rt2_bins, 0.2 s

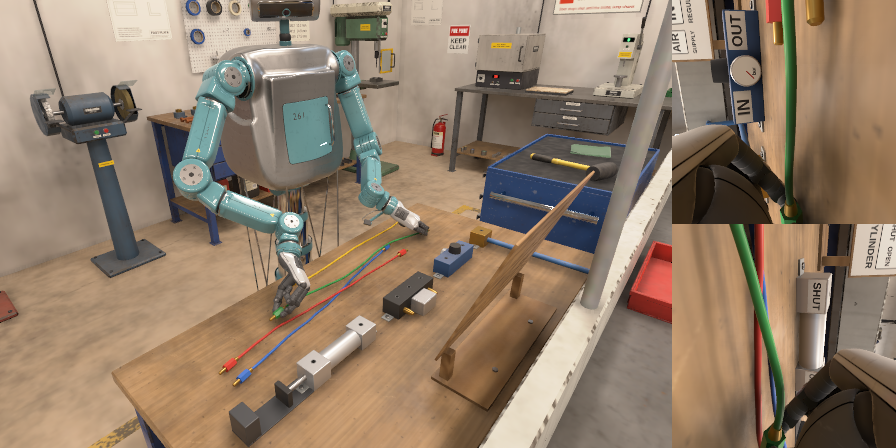R 436 -423 28, 2 -75 -66, 100 0 3, 4, tips 14 33 124, 16 59 126, 7 45 62. L 453 190 12, 17 73 -67, -98 19 -4, 3, tips 14 -33 124, 16 -60 125, 6 -44 72. Base. Camera 1093 -918 653, -62 66 -44, 74 68 -2

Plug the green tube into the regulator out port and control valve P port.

0 128 128 128 128 128 128 255 128 128 128 128 128 128 128 128 128 128 128 127 128 128 128 255 128 128 128 128 128 128 128 128 126 128 128 128
